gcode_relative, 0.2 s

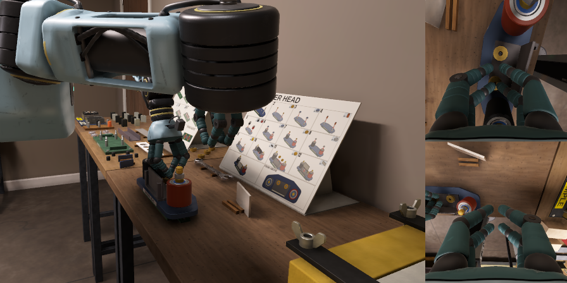R 363 -199 205, 0 0 -100, 5 -100 0, 6, tips 19 -11 131, 19 11 131, -19 11 131, -19 -11 131. L 347 16 75, 4 -28 -96, -99 -16 1, 8, tips 19 12 131, 19 -12 131, -19 -8 129, -19 8 129. Base. Camera 62 -745 334, 46 86 -21, 88 -47 3

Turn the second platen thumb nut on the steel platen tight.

T1 G91 G1 X0.0 Y0.0 Z0.0 A0.0 B0.0 C0.0 S6.8
T2 G91 G1 X-3.3 Y0.2 Z3.8 A-1.4 B-0.3 C-13.1 S7.1
T2 M100 (index) 0.0 1.7 -0.3
T2 M100 (middle) 0.0 -0.3 1.2
T2 M100 (ring) 0.0 1.4 1.4
